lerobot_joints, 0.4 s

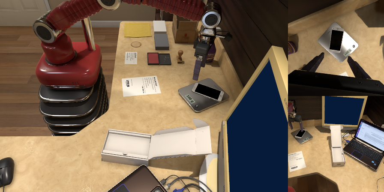R joints -75 55 47 -1 76 14, 223 732 902, 2 4 -100, 87 -49 0, 100. Camera 964 449 1533, -68 2 -74, 1 100 1
{"j1.pos": -74.8, "j2.pos": 54.5, "j3.pos": 47.2, "j4.pos": -0.7, "j5.pos": 76.0, "j6.pos": 13.9, "grip.pos": 78}

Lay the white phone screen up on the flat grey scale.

{"done": true}
